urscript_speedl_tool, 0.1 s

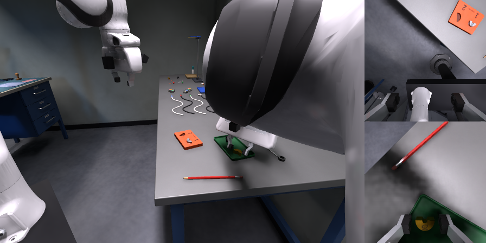R 185 338 490, -35 86 -36, -72 0 70, 41. L -208 121 601, 0 100 0, 72 0 -69, 80. Camera 366, -1 43 90, 100 2 0

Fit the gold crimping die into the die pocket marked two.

speedl(in_tool([0.001, -0.002, 0.000, -0.06, -0.09, 0.07]), a=5) # right
rq_move(252) # right
speedl(in_tool([0.000, 0.001, 0.000, 0.00, 0.00, 0.00]), a=5) # left
rq_move(0) # left
